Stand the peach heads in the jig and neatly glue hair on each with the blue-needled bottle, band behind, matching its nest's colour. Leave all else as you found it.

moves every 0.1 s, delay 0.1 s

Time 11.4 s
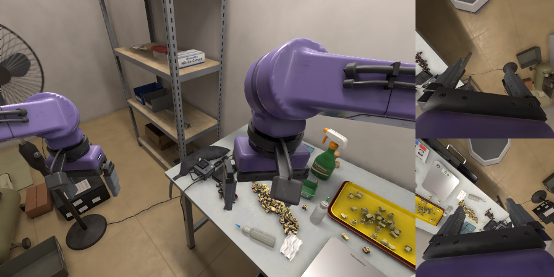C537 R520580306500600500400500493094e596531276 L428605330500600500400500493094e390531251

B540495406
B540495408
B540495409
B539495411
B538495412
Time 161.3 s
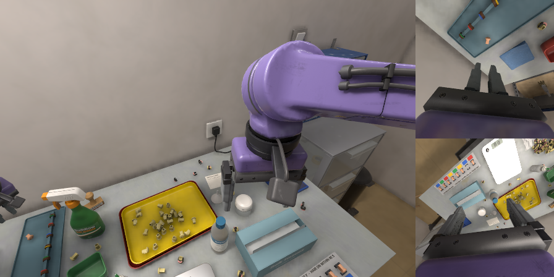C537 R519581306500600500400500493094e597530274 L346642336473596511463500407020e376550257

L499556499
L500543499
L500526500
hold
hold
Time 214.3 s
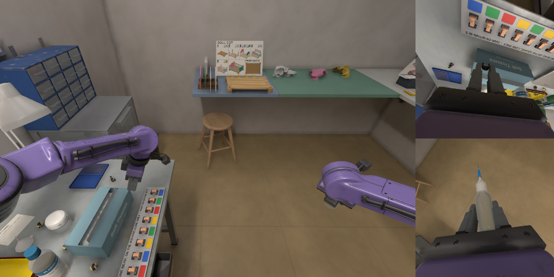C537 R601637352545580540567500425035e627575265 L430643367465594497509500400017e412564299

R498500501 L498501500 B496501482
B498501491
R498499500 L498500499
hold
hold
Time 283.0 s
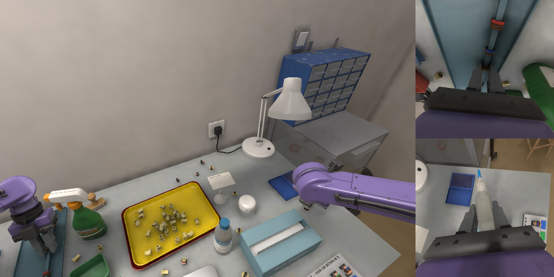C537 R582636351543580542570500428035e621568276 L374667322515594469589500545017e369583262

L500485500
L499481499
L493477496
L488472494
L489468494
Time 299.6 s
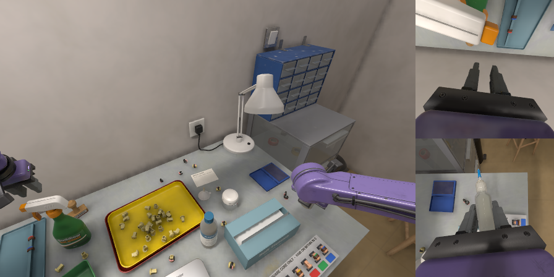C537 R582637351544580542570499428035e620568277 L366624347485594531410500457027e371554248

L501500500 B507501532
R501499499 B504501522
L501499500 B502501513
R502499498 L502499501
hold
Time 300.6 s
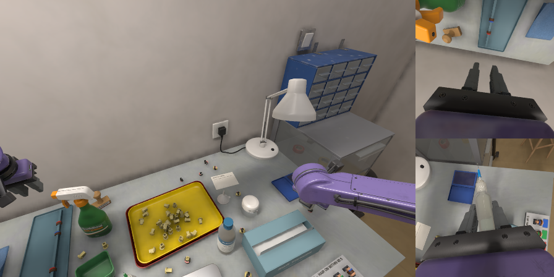C537 R582637351543580542570500428035e620568277 L366624348485594531410500457027e372553249

hold
L499510500 B500500500
L497523499
L495543498
L493559498e496518512
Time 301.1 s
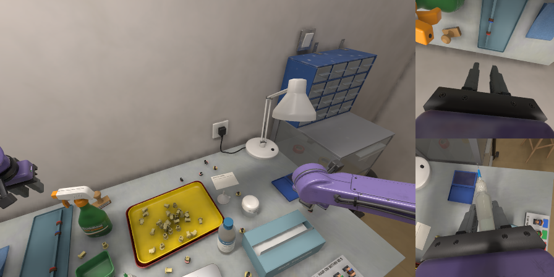C537 R582637351543580542570500428035e620568277 L366627348485594531410500457027e372554250

L492570497e496522516
L491573497e497524519
L493564497e499520518
L496551498e501516517
L503538502e504510518
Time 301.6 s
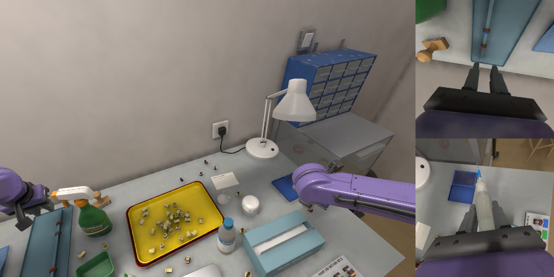C537 R582637351543580542570500429035e621568277 L363652347485594531410500456027e371561256

L511529505e507506521
L511519505e506503516
Le504501510
hold
hold
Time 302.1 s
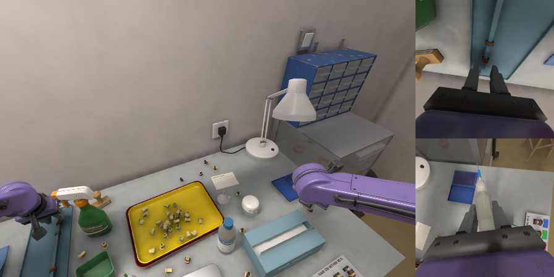C537 R582637351543580542570500428035e620568276 L365663348485594531410500456027e372563262

hold
hold
L501505500
L501509500
L500512500
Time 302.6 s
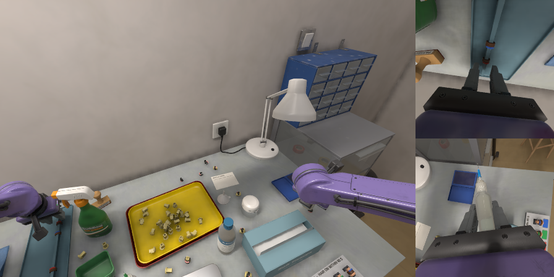C537 R582637351543580542570500428035e620568277 L365664348485594531410500457027e373563262

L500512500
L500510500
L500506500
hold
hold
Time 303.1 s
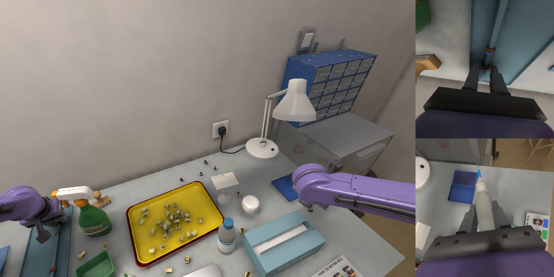C537 R582637351543580542570500428035e620568277 L366668348485594531410500457027e373565265

hold
L500500500500500500487
hold
hold
hold
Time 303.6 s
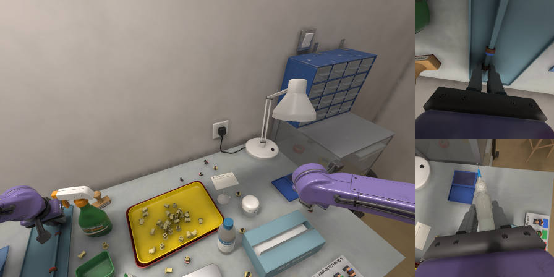C537 R582637351543580542570500428035e620568277 L366668348485594531410500457017e373565265

L500500500500500500496
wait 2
L500495500
L500491500
L500485499e497497492
L499482499e496496489
L493476496e494495484
L488472494e492496480
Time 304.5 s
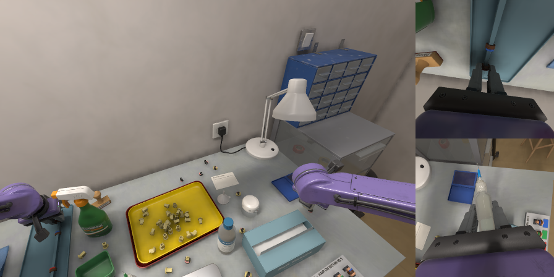C537 R582637351543580542570500428035e620568277 L365664348485594531410500457017e373564263

L489468494e493494479
L493464496e495493481
L499450500e497488481
L502435502e499483480
L503422503e501480480
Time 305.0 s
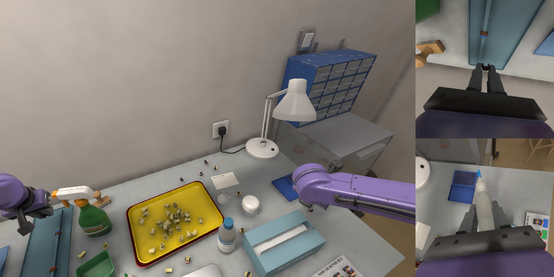C537 R582637351544580542570500428035e621568277 L362652347485594531410500457017e370561255

L507421504499499500500e506476486
L523437514499493500500e517469508
L543458526499486500500e531462532
L560475535500473500500e548455552
L570484536500462500500e562456561
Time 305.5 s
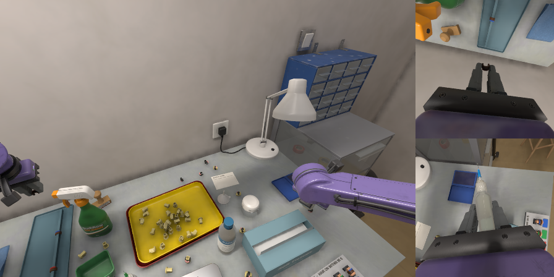C537 R583637351544580542570500428035e621568277 L368625351484594530412500452017e374551254

L575484530501454500500e573460560
L577484521500451500500e578468555
L578487511501450500500e579476546
L578495502501450500500e577484539
L573515495500454501500e569496534
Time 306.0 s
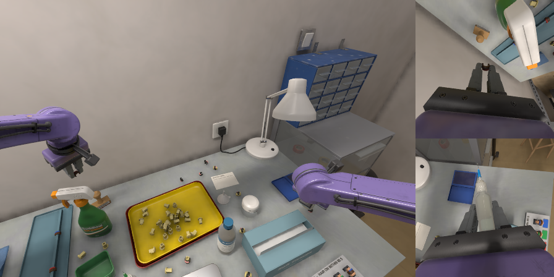C537 R582637351544580542570500428035e620568277 L396619361470594516453500412017e401536275

L566534491500460501500e559507532
L558552488500471500500e547516530
L551560488500481500500e538519526
L541555489501490499500e528518520
L531544491e520515515
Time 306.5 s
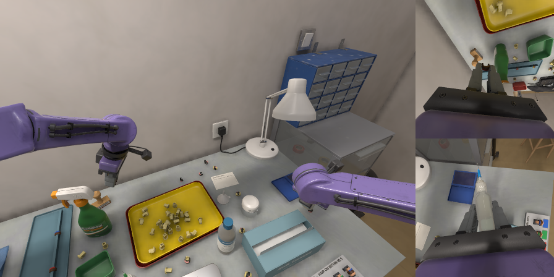C537 R582637351543580542570500428035e620568276 L421631358465594499502500400017e424538288

L519527494e511509508
hold
L503504499500500500500
hold
hold
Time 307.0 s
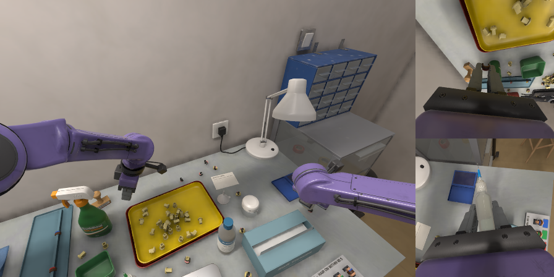C537 R582637351543580542570500428035e620568277 L430642356466594498506500400017e429542292

hold
B500500498
B498500492
B496500483
B494500473
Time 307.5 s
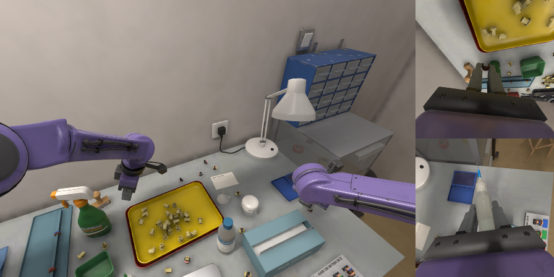C537 R582637351544580542570499428035e621568276 L430642356465594498506500400017e430542292

R502499498 L502499499 B492500465
L502499500 B490500456
B488501448
L501499500 B486501440
R501500499 B484501434
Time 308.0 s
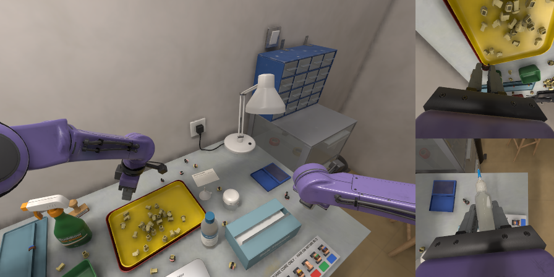C537 R583637351544580542570499428035e621568276 L430642356465594498506500400017e430542292

B483501429
B483501424
R500499499 L500500500 B482501419
B481502415
L501500500 B479502412
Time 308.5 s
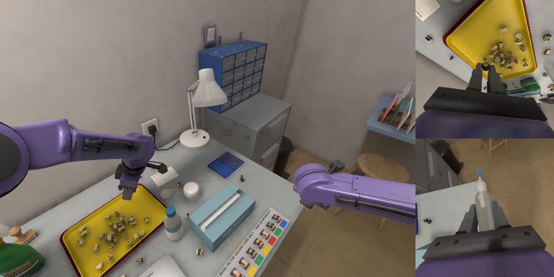C537 R583637351543580542570500428035e621569276 L430642356465594498506500400017e430542292

B479502411
B479502412
R500499499 B480502412
B480502413
B481502416
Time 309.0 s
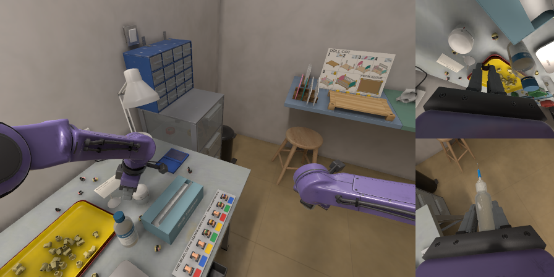C537 R583637351543580542570500429035e621569276 L430642356465594498506500400017e430542292

B482502419
B483502424
B483502429
R498500500 B485501436
B487501443
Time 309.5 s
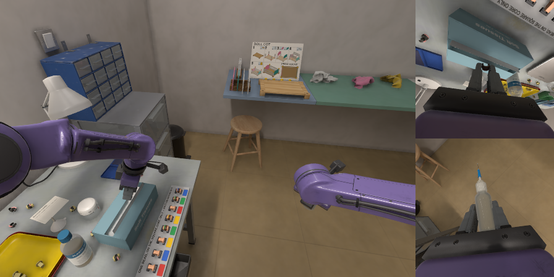C537 R583637350543580542570500429035e621569276 L430642356465594498506500400017e430542292

R498500501 L498500500 B489501449
B490501456
B492501465
R499499500 L499500499 B494501474
B497501483
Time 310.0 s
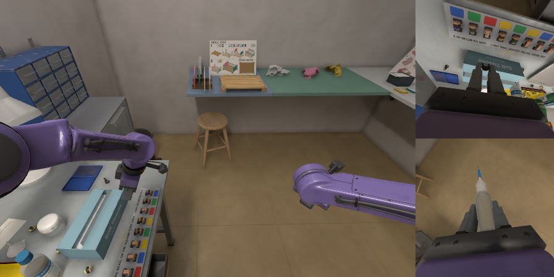C537 R583637351543580542570500429035e620569276 L430642356465594498506500400017e430542292

R498499501 L498500499
hold
hold
L499500500
hold
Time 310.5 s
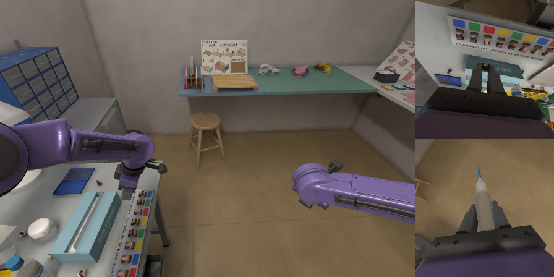C537 R582637351544580542570499428035e621568276 L430642356465594498506500400017e430542292

hold
hold
hold
hold
hold
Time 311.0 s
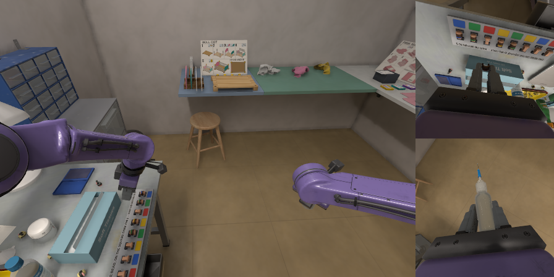C537 R582637351543580542570500428035e620568276 L430642356465594498506500400017e430542292

L502518500 B500500500
L503536501
L504553502500501500500
L505555503e507533519
L504541501
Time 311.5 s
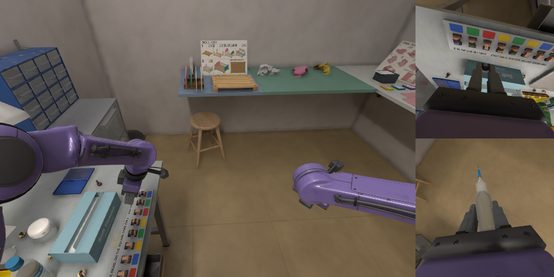C537 R582637351543580542570500429035e620568277 L430650357465594498506500400017e431546295

L502523500
hold
L500502500
hold
hold
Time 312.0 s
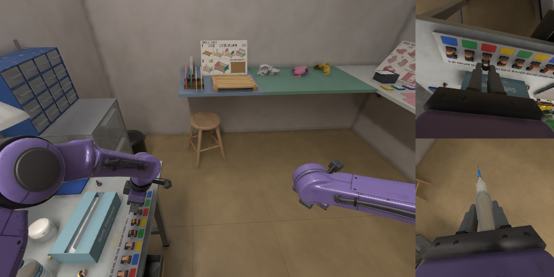C537 R582637351543580542570500428035e620568277 L431661357465594498505500400017e432553298

L500504500500501501500
L500508499500502501500
L500510499
L500510499
L500508500
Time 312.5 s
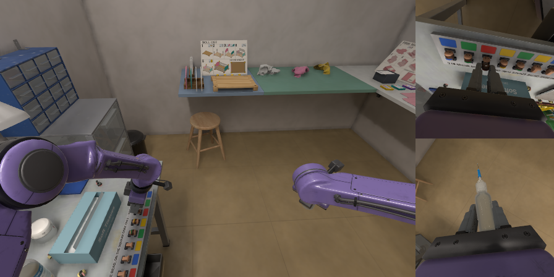C537 R582637351543580542570500428035e620568277 L431663357464593499504500400017e433554299

L501507500
L501507500
L501508499
L500507500
hold
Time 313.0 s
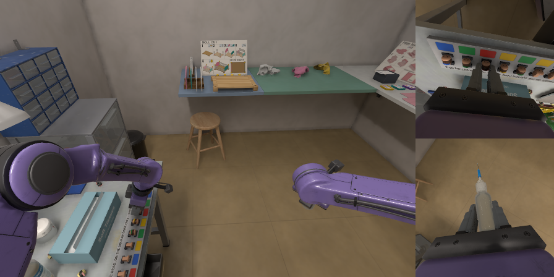C537 R582637351543580542570500428035e620568277 L431666357464593499503500400017e434556300

hold
hold
L501504500500500500492
L501505500
hold
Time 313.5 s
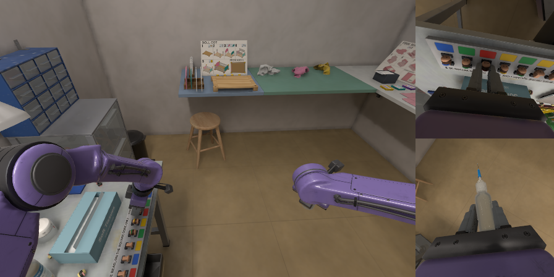C537 R582637351543580542570500428035e620568277 L431666357464593499503500400017e434556300

hold
hold
hold
L499505500
L498505500
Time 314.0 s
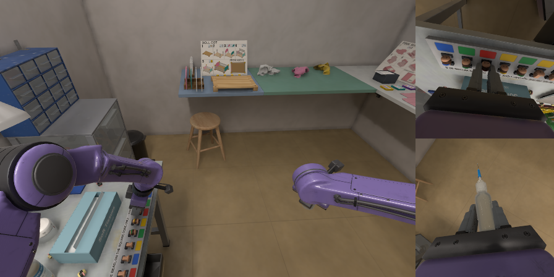C537 R582637351543580542570500428035e620568277 L431666357464593499503501400016e434556300

L497505500
hold
hold
L501504500
L504504500
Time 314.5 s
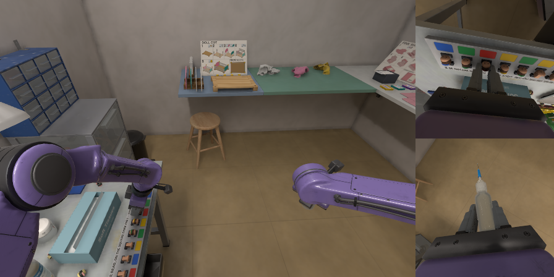C537 R582637351543580542570500428035e620568277 L431667357464593499503500400016e434556300

hold
hold
hold
hold
L502504500
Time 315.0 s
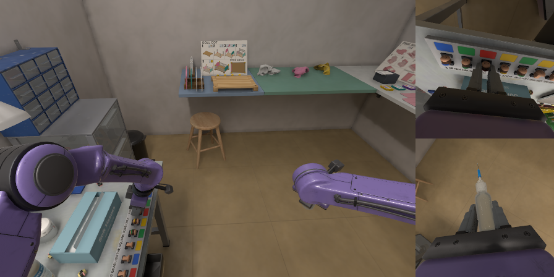C537 R583637351544580542570500428035e621568277 L431667357463593499503501400016e435556300

L501504501
hold
hold
hold
L501504500
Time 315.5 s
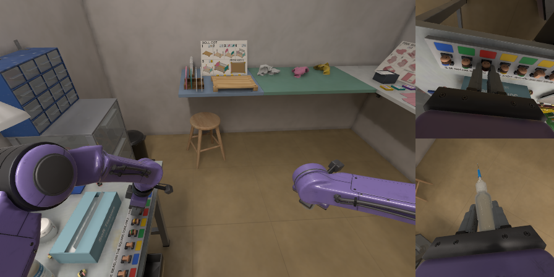C537 R582637351543580542570500428035e620568277 L431667357463593499503500400016e435557301

L501504499
hold
hold
hold
L500500500500500500500
